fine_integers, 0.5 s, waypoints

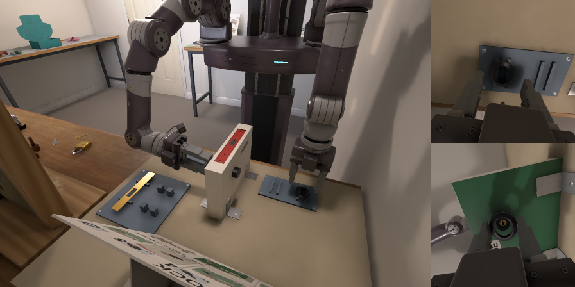R 477 -62 113, 6 98 -17, -2 -17 -99, 40. L 400 200 54, 0 0 -100, -16 -99 0, 58. Base. Camera 892 138 491, -77 -31 -56, -36 93 -3
47676,-6179,11328,-17392,648,-394,4022,40000,19957,5403,-31302,2506,-71,5841,0,0,0

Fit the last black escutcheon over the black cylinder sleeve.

47639,-6067,11317,-17449,683,-415,3021,40007,20003,5079,-31310,2506,-73,5511,2,9,2
